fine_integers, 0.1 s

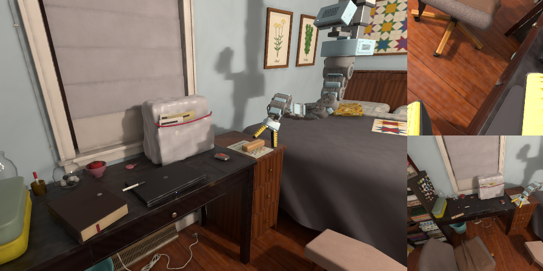R 739 -66 172, 64 12 -76, 69 -53 49, 92. Base. Camera 1652 592 596, -58 -75 -32, -78 62 -3
73943,-6571,17232,23799,13713,9561,9190,0,0,0

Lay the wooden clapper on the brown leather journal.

70964,-9609,15832,24688,12469,9789,9192,5,-4,-2
